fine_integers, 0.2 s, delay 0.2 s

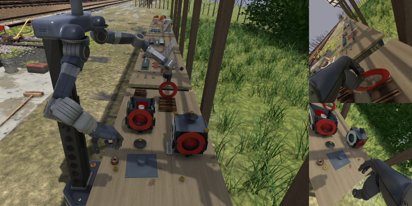R 294 -571 302, 0 0 -100, 87 50 0, 58, tips 15 10 124, 24 83 125, 6 83 125, -10 40 66, -21 39 59. L 590 412 179, 0 8 -100, -1 -100 -8, 0, tips 15 -41 123, 24 -51 125, 6 -52 125, -10 -42 56, -22 -42 51. Base. Camera 468 -1160 841, 1 87 -48, 100 2 5
29427,-57127,30186,-15758,-27174,26,5775,1469,1027,12424,2404,8297,12543,619,8306,12510,-1001,4042,6583,-2127,3888,5933,58970,41167,17911,-30567,136,-37,0,1520,-4090,12304,2416,-5137,12523,649,-5182,12459,-966,-4187,5630,-2194,-4202,5115,0,0,0

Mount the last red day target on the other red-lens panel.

29442,-57143,30169,-15753,-27167,9,5721,1474,1035,12426,2402,8314,12544,616,8312,12507,-1002,4016,6549,-2096,3887,5945,58983,41102,17935,-30585,138,-27,0,2511,-9073,8270,1428,-2150,10620,294,-2481,10459,-1066,-4287,5530,-2139,-4141,5158,-1,12,-2
